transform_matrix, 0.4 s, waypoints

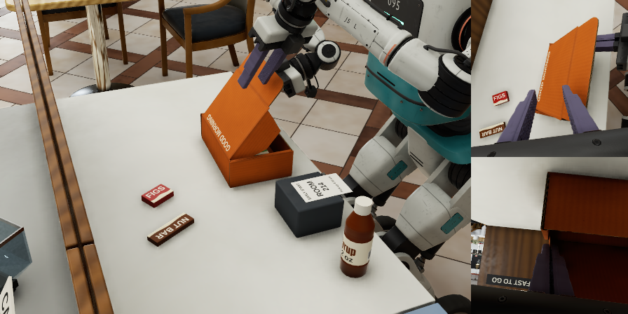R 502 -95 98, 94 -3 -35, 5 100 3, 2. L 516 72 236, 25 -42 -87, -94 -32 -12, 45. Base. Camera 928 1114 770, -28 -79 -55, -94 33 0
right matrix: -0.346 0.049 0.937 0.502 0.049 0.998 -0.034 -0.095 -0.937 0.034 -0.348 0.098; gripper: 0.002
left matrix: 0.230 -0.940 0.253 0.516 -0.849 -0.321 -0.419 0.072 0.475 -0.118 -0.872 0.236; gripper: 0.045
base: 0.000 0.000 0.000

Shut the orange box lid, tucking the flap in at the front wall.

right matrix: -0.357 0.057 0.932 0.502 0.054 0.998 -0.041 -0.096 -0.933 0.035 -0.359 0.097; gripper: 0.000
left matrix: -0.004 -0.994 0.105 0.515 -0.903 -0.042 -0.429 0.025 0.431 -0.097 -0.897 0.236
